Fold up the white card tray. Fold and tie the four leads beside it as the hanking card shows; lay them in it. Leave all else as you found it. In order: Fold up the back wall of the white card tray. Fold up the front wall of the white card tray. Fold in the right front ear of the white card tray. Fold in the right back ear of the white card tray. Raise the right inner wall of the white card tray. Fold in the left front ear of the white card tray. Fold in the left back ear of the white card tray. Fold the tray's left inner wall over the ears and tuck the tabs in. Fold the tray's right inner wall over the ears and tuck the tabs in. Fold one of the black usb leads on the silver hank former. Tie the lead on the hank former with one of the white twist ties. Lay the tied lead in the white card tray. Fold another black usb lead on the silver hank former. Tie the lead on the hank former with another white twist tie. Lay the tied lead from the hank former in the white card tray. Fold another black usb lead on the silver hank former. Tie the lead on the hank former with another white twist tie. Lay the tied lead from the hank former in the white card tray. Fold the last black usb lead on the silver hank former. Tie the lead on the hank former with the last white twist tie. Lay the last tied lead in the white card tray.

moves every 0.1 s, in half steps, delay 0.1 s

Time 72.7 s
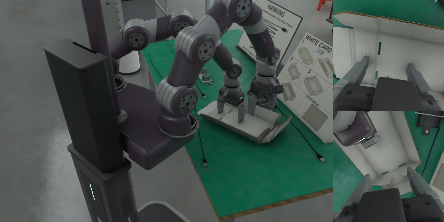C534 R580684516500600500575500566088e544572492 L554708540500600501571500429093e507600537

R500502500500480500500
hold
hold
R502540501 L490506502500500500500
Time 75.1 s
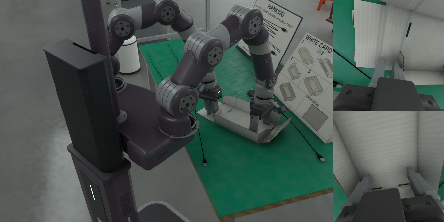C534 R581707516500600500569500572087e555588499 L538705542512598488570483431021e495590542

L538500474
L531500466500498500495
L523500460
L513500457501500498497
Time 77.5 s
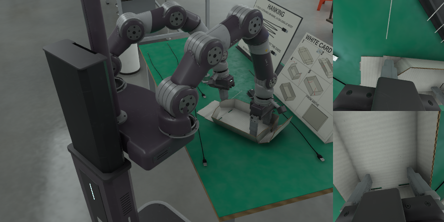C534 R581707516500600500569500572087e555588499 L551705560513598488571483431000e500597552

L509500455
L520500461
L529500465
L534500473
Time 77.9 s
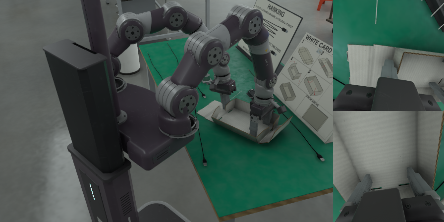C534 R581707516500600500569500572087e555588499 L554705552512599488571483431000e502597547

L540500480
L544500489
L539492498
L510458498
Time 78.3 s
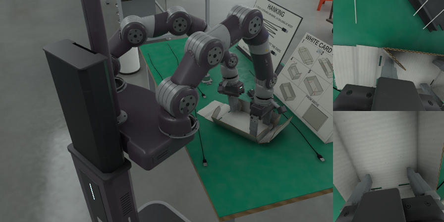C534 R581707516500600500569500572087e554588499 L562705548512599488571483431000e505602546

L477424497501500498506
L445420506504500502500
L427436523505500507507
L406466548510500512500
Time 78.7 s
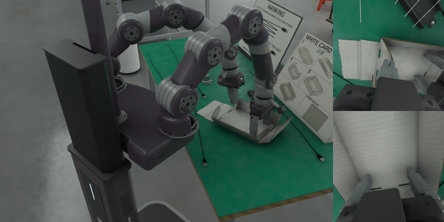C534 R581707516500600500569500572087e555588499 L555692549512599490571484431008e496587545

L390488570514500516504
L384504578517500520500
L394510571515498519500
L432508544512498513500
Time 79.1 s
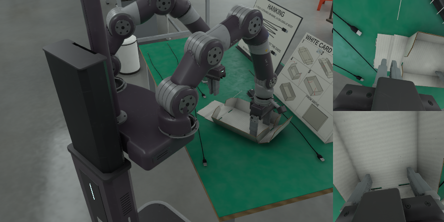C534 R581707516500600500569500572087e555588499 L531689564501600500572500430012e488579550

L473504518
hold
hold
hold
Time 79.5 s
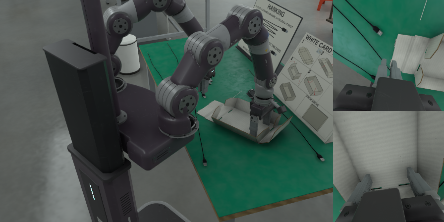C534 R581707516500600500569500572087e555588499 L527690566498600503572503431012e487579550

hold
L502502501
L505502503
hold
L503502499
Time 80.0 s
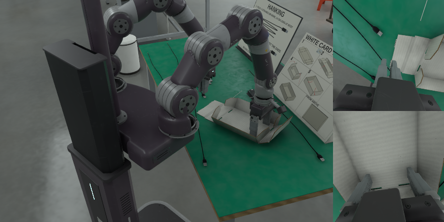C534 R581707516500600500569500572087e555588499 L528690566498600503572503431012e487579550

hold
hold
L493538510499502502500
L485570517
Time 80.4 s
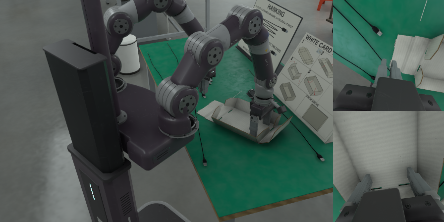C534 R581707516500600500569500572087e555588499 L527693567497600503572504430012e488581551

L486558513
L495522506
hold
hold
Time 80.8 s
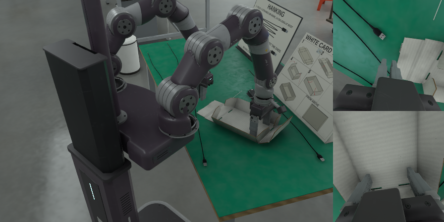C534 R581707516500600500569500572087e555588499 L525700568497600502571504430012e490585553

L502526496
L503550495
L505548496
L507530495
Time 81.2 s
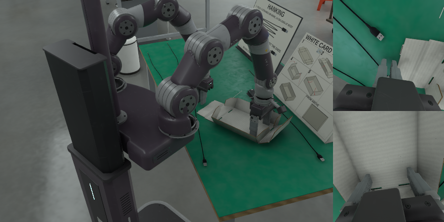C534 R581707516500600500569500572087e554588499 L525708568497600502571504430012e494590554

L515514488
L519504481
L517496484
L510486489
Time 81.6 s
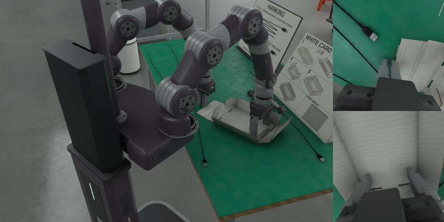C534 R581707516500600500569500572087e555588499 L527709566496600503571505430009e495592552

L512478490
L512476490
L514476489
L515474488
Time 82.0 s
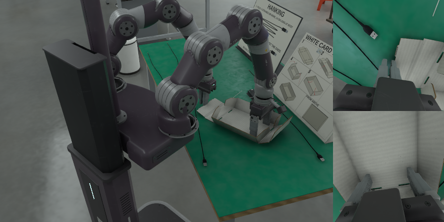C534 R581707516501600500569500572087e555588499 L528704565496600503572505430009e494589551

L519474485
L519478485
L504490497
L487508516
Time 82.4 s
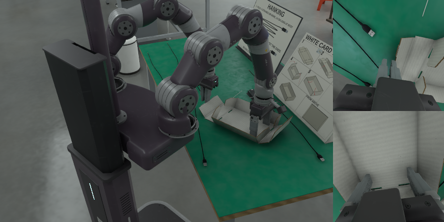C534 R581707516500600500569500572087e555588499 L529700564497600503572504430011e493586550

L478528525
L482538522
L490538511
L501530498
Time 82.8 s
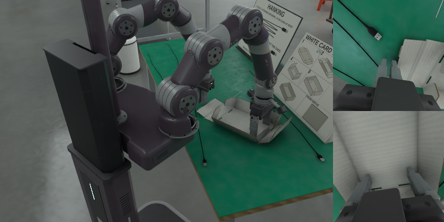C534 R581707516500600500569500572087e555588499 L526707567497600502571504430012e494590553

L509514491
L513502488
L513486488
L509474491
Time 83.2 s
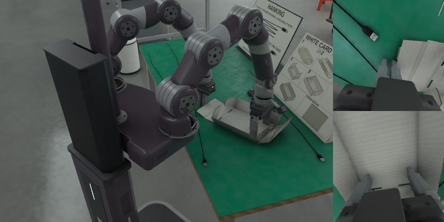C534 R581707516500600500569500572087e555588499 L528708566497600502572504430010e495591552

L513468488
L514470487
L510480489
hold
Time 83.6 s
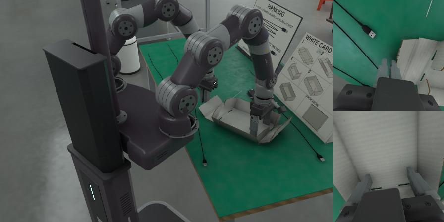C534 R581707516500600500569500572087e555588499 L529702564497600503572504430011e493587550

L504500497
hold
L504498497
L509490491
L517482484
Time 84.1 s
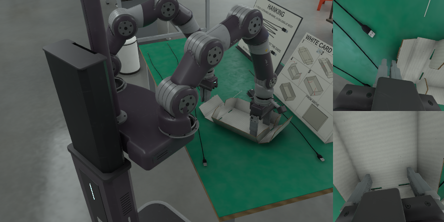C534 R581707516500600500569500572087e555588499 L530701564497600503572504430011e493587550

L523482478
L523490478
L519510481
L514528485
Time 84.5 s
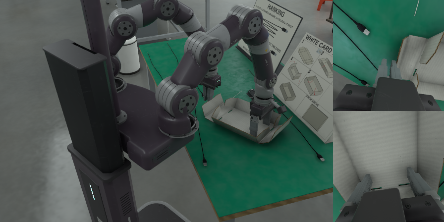C534 R581707516500600500569500572087e555588499 L534699560497600503572504430011e494587547

L514530487
L514518487
L514494487
L514474487
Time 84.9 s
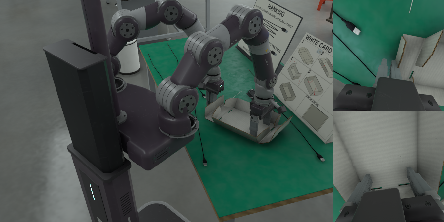C534 R581707516500600500569500572087e555588499 L536703557497600503571504430010e497590546

L521464481
L527464473
L534470468
L535478466
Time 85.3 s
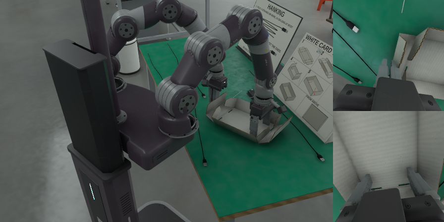C534 R581707516501600500569500572087e555588499 L540696554496600503572505430011e496587543

L531486471
L526492475
L522498480
L514504487
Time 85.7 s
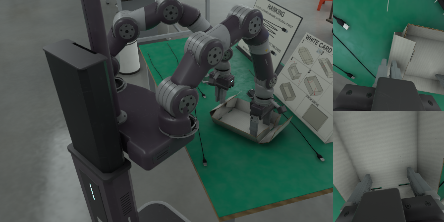C534 R581707516500600500569500572087e555588499 L546693548497600503572504430011e498588540

L495506504
L476508526
L458516542
L452524550
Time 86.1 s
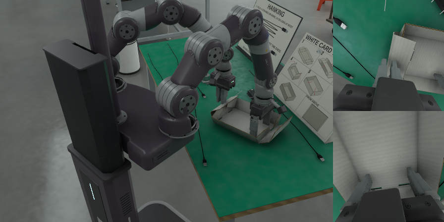C534 R581707516500600500569500572087e555588499 L543694550497600502571504430011e496587542

L452524550
L458518543
L473510527
hold
